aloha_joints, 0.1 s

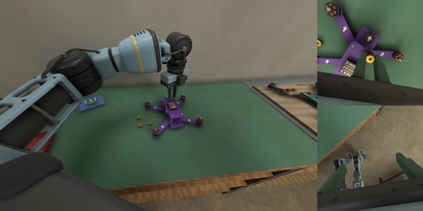R joints 27 122 29 122 129 -90 42, 365 -339 206, 0 0 -100, 0 -100 0, 110. L joints 128 17 -85 71 -87 97 -68, 603 91 76, 0 -1 -100, 85 -53 0, 17. Torso joints 325. Base. Head 19 44. Camera 218 27 380, 68 24 -69, 33 -95 0
[2.236, 0.303, -1.490, 1.246, -1.511, 1.701, -1.182, 0.16, 0.478, 2.131, 0.511, 2.125, 2.246, -1.576, 0.729, 1.00, 0.325, 0.000, 0.000, 0.000, 0.332, 0.761]

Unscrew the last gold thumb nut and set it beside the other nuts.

[2.241, 0.299, -1.513, 1.234, -1.492, 1.691, -0.676, 0.11, 0.472, 2.129, 0.507, 2.129, 2.241, -1.570, 0.730, 1.00, 0.327, 0.000, 0.000, 0.000, 0.331, 0.761]
